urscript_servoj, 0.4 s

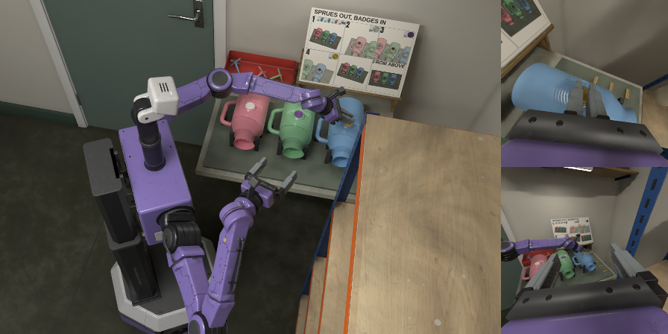R joints 150 97 87 139 90 56 -3, 381 -215 481, 81 59 -7, 59 -78 20, 94. L joints 100 14 73 49 71 42 20, 815 93 181, 78 -20 -59, -25 -97 0, 12. Torso joints 639. Base. Camera -5 -954 1777, 20 50 -84, 95 -32 4
servoj([2.6187, 1.6933, 1.5201, 2.4179, 1.5663, 0.9754, -0.0505]) # right
rq_move(0) # right
servoj([1.7533, 0.2483, 1.2702, 0.8489, 1.2477, 0.7276, 0.3555]) # left
rq_move(221) # left
set_torso([0.639])
set_base([0.000, 0.000, 0.0000])

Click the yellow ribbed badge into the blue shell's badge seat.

servoj([2.6177, 1.6923, 1.5189, 2.4170, 1.5658, 0.9740, -0.0504]) # right
servoj([1.7256, 0.2360, 1.2688, 0.8264, 1.2436, 0.7037, 0.3616]) # left
set_base([0.000, 0.000, -0.0002])
